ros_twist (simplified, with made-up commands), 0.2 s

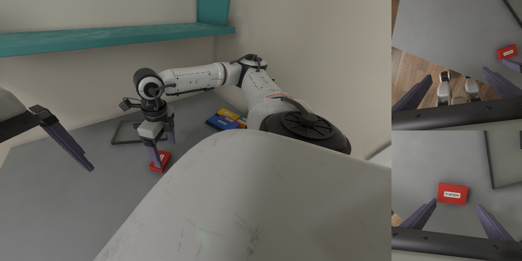R 356 -298 58, -1 -1 -100, 20 -98 0, 101. L 372 -34 224, 0 0 -100, 0 -100 0, 128. Base. Head -62 43. Camera 110 -73 456, 35 -65 -68, -88 -47 0

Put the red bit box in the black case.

right_twist: {linear: {x: 0.014, y: 0.060, z: -0.009}, angular: {x: -0.01, y: -0.04, z: 0.07}}
right_gripper: {position: 0.101}
left_twist: {linear: {x: 0.000, y: 0.000, z: 0.000}, angular: {x: 0.00, y: 0.00, z: 0.00}}
left_gripper: {position: 0.128}
cmd_vel: {linear: {x: 0.000, y: 0.000}, angular: {z: 0.00}}
head: {pan: 0.00, tilt: 0.00}
